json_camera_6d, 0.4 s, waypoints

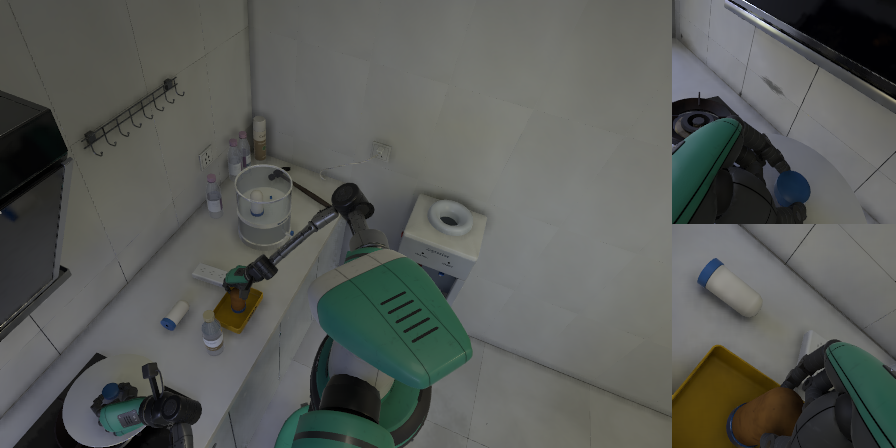R -340 240 1481, -11 68 72, -92 -34 19, 26, tips 15 19 124, 15 74 125, 7 45 62, -10 43 56, -22 42 51. L -507 382 974, -57 -11 82, 78 -39 49, 18, tips 15 -24 124, 15 -69 125, 6 -45 63, -10 -43 56, -22 -42 51. Base. Camera 1366, 11 -68 -73
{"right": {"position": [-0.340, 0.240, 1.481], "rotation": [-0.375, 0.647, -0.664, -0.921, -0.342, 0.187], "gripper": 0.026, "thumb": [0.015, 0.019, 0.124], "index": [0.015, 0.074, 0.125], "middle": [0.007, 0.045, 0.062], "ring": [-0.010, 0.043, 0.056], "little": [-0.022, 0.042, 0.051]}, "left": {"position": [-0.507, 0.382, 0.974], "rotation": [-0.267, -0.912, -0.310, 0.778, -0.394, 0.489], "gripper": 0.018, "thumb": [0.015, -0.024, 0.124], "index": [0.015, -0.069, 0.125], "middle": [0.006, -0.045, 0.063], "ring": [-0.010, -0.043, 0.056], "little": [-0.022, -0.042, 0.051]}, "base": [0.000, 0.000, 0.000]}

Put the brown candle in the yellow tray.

{"right": {"position": [-0.340, 0.240, 1.480], "rotation": [-0.375, 0.647, -0.664, -0.920, -0.345, 0.185], "gripper": 0.030, "thumb": [0.014, 0.015, 0.124], "index": [0.015, 0.077, 0.125], "middle": [0.007, 0.045, 0.062], "ring": [-0.010, 0.043, 0.055], "little": [-0.022, 0.042, 0.050]}, "left": {"position": [-0.506, 0.382, 0.974], "rotation": [-0.267, -0.912, -0.310, 0.778, -0.394, 0.489], "gripper": 0.003, "thumb": [0.017, -0.042, 0.120], "index": [0.017, -0.052, 0.120], "middle": [0.006, -0.045, 0.063], "ring": [-0.010, -0.044, 0.055], "little": [-0.021, -0.041, 0.051]}, "base": [0.000, -0.001, 0.000]}
